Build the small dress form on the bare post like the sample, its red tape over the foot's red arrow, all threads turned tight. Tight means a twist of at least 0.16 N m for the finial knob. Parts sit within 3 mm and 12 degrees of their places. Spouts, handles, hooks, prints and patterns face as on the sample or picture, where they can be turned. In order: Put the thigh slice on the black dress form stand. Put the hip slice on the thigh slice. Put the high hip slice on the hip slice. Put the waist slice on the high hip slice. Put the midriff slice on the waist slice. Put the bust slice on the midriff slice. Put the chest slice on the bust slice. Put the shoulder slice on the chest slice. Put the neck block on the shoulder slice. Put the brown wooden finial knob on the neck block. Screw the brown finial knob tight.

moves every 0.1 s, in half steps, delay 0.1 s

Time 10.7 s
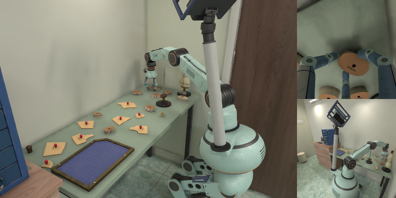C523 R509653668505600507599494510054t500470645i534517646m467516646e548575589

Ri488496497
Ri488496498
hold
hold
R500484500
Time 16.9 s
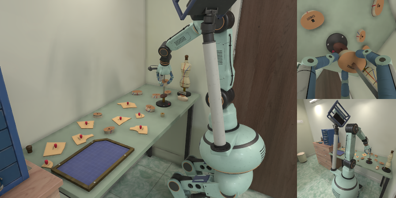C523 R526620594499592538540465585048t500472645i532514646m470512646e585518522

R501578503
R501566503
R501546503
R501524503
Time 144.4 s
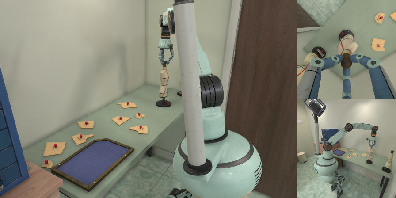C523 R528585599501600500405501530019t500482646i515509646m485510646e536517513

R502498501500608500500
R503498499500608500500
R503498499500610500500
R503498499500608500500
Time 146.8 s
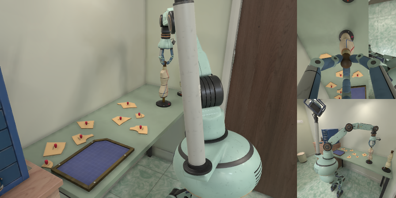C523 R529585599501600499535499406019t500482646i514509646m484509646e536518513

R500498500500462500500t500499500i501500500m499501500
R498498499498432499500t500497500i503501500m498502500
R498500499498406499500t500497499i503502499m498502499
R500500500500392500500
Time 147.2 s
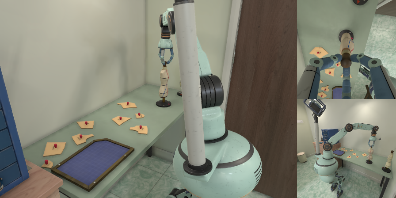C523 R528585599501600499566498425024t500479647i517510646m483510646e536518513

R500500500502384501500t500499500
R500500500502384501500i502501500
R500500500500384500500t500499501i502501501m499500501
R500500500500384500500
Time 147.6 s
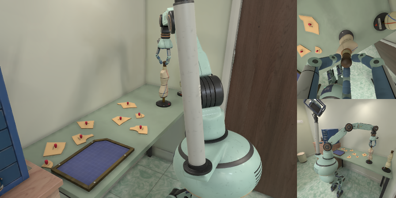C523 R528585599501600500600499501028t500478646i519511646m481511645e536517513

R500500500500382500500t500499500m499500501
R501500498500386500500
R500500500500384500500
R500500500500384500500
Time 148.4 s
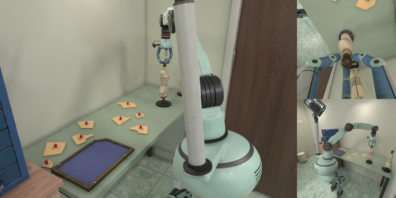C523 R528585599500600500482500598030t500476646i520512646m480511647e536517512

R502500501500384500500
R500500500501384498500
R498502499501382498500
R498502499500384500500
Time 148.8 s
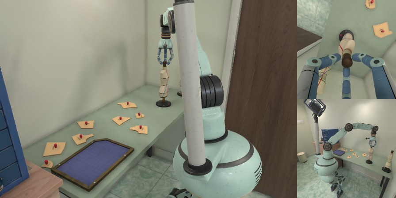C523 R529585599500600500413500550030t500476646i520512646m480511647e536517512

R500500500500384500500
R502500501500384500500
R500500500500382500500
R500500500500384500500
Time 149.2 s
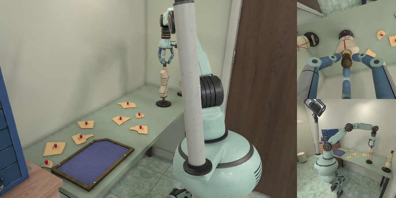C523 R529585599500600499411500455030t500476646i520512646m480511647e536518513

R500500500500386500500
R500500500501390498500
R500500500501412498500
R500500500500442500500
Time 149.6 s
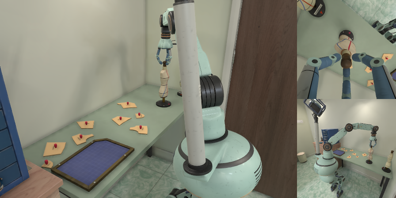C523 R529585599501600499468499405030t500476646i520512646m480511647e536518513

R500500500500470500500
hold
hold
hold
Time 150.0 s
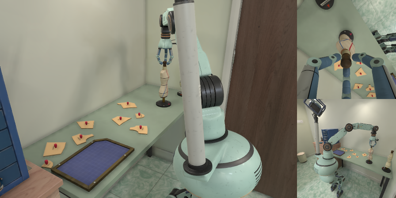C523 R529585599501600499481499402030t500476646i520512646m480511647e536518513

R500500500500504500500t500505500i496497500m504498500
R500500500500514500500
R500500500500550500500t500505500m504498500
R500500500500588500500t500501500i496498500m501500500
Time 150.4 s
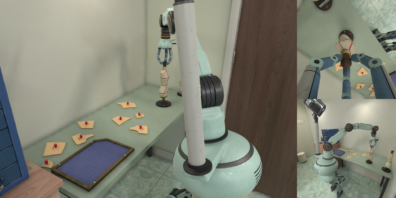C523 R529585599501600499472499404024t500480647i517510647m483510647e536518513

R500500500500606500500t500505498i494497497m507495497
R500500500500608500500t500511494i486492492m514490491
R500500500500608500500t500517491i480488487m522486486
R500500500500608500500m520487487
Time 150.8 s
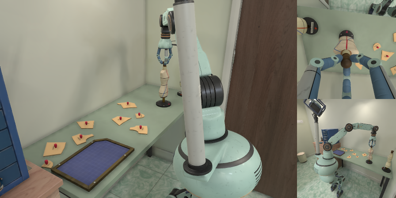C523 R528585599501600499412500452020t500482646i515509646m484510646e536518513

R502500501500608500500i481489488
R502498501500608500500
R502498501500608500500
R502498501500610500500
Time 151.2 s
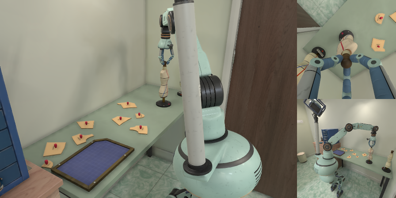C523 R528585599500600499405501530019t500482646i515508646m485510646e536518513

R503498499500608500500
R503498499500608500500
R503498499500608500500
R503498499500608500500
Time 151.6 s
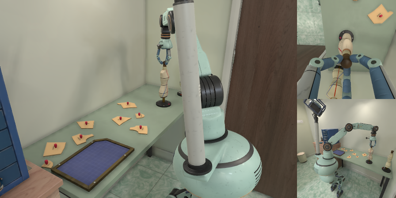C523 R528586599500600500457500590019t500482646i515508646m485510646e536517513

R503498499500608500500t500515493i480490488m518486488
R503498499500610500500
R503498499501608498500
R503498499501608498500
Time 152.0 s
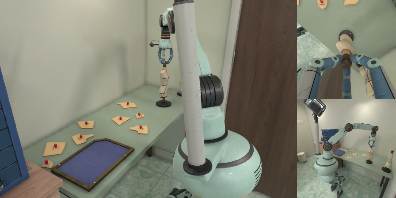C523 R528586599501600500545500589019t500482646i515508646m485510646e536517513

R503498499500608500500
R501498498500608500500
R501498498500610500500
R501498498500604500500i478495488m515482488
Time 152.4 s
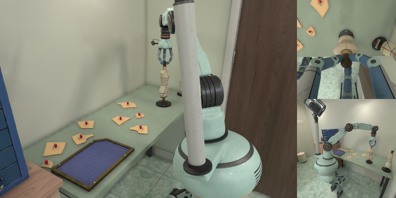C523 R528586599501600500592499538019t500482646i517504646m488513645e536518513

R503498499500580500500i476498488m512479489
R501498498500552500500t500515492i476502489m510476489
R501500498500482500500i476505490m508474489
Ri477506491m508472489
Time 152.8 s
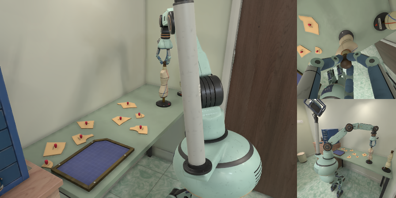C523 R528586599501600500600499499018t500482646i515501644m490515645e536518513

hold
Rt501516492i479504491m510473487
hold
R499500493500504500500t501521488i474501486m516469481
R499500493500514500500t501523487i473500485m517468479
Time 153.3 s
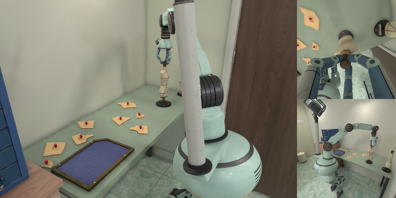C523 R529586600501600500600499506018t500482646i514504644m488514646e536518513

R498500495500522500500t501523487m516467480
R498500495498526499500t501523487i473501486
R499498497500496500500
Rt501523487i473504486
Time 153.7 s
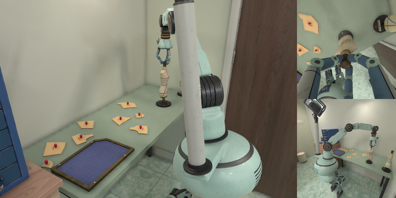C523 R529586600502600500600498492017t500482646i514503644m489514645e536518513

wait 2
R499498497500500500500
Rt501517492i481499491m515476486
Rt500505498i494500498m504494497
R499494497t500499500i501501500m499500500
R499484497t500497500i503502500m497501500
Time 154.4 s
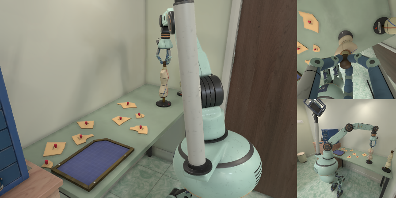C523 R529585600501600500600499499019t500481646i514504645m488515646e536518513

R500470496t500495500i505504500m494501500
R501450494t500487500i512510501m486503500
R502438486t500490500i511510501m487502500
R504434467i508507501m491500501
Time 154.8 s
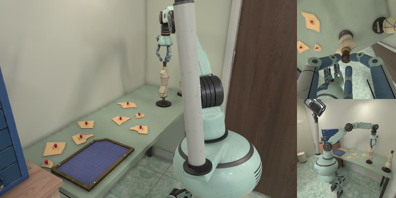C523 R529579599501600500600499498031t500475646i520508645m482516646e536517512

R504440447
R506456434i501502501
R508472431
R507484442
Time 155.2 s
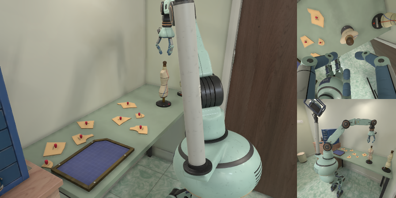C523 R530567589501600501600499498047t500469646i527515646m473516647e536506502

R506490454
R503496469
R503498479
hold
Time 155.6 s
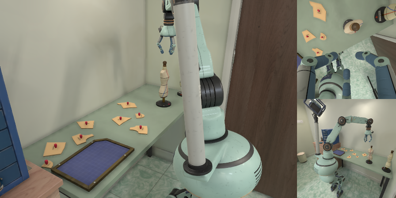C523 R531564578501600501600499499047t500469646i528516647m473516647e537498491

hold
hold
hold
hold
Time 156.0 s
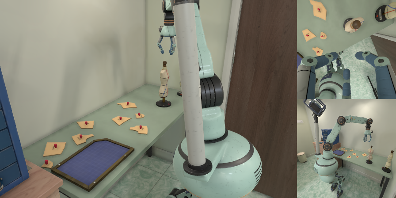C523 R531564577501600500600499499047t500469646i528516647m473516647e537498490

hold
hold
hold
hold
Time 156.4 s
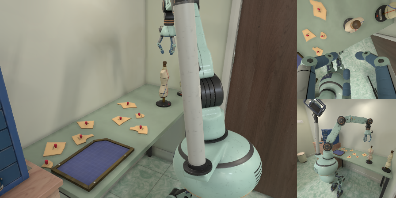C523 R531564577501600500600499499047t500469646i528516647m473516647e537498490

hold
hold
hold
hold
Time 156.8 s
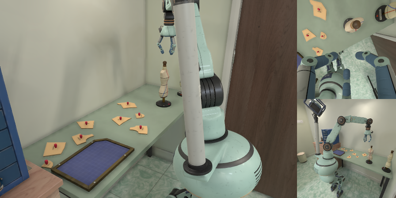C523 R531564577501600500600499499047t500469646i528516647m473516647e537498490

done
